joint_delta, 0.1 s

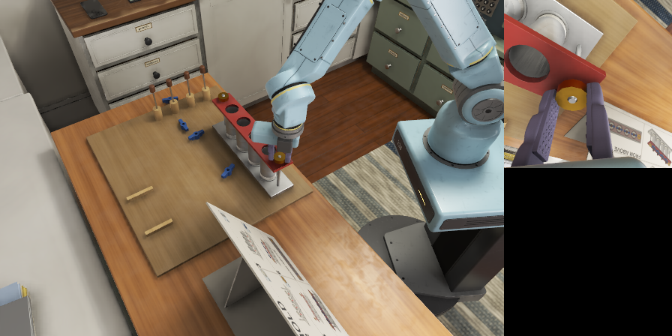R joints 14 34 31 111 -38 48 -54, 527 70 997, 0 0 -100, -96 28 0, 28. Torso joints 581. Camera 640 693 1703, -4 -64 -76, -100 7 -2

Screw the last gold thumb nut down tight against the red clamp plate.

R443488429492564483742490
